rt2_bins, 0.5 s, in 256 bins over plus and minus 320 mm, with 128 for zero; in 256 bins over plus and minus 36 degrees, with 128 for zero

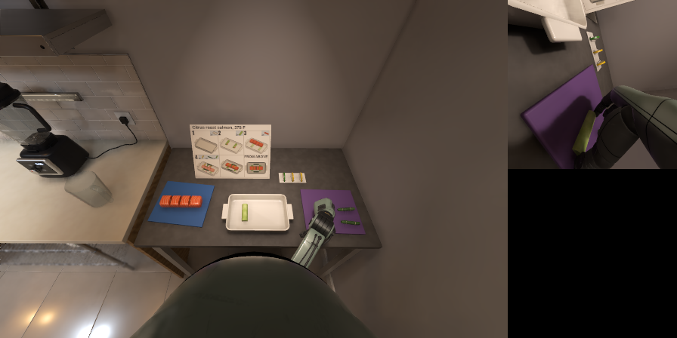R 512 -355 887, 4 -60 -80, 100 5 1, 57, tips 18 2 149, 20 104 150, 8 52 80, -14 49 72. Base. Head 0 50. Camera 107 0 1724, 64 0 -77, 0 -100 0

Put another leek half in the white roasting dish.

0 130 144 151 128 128 128 161 128 128 128 128 128 128 128 129 127 128 129 127 128 128 128 128 128
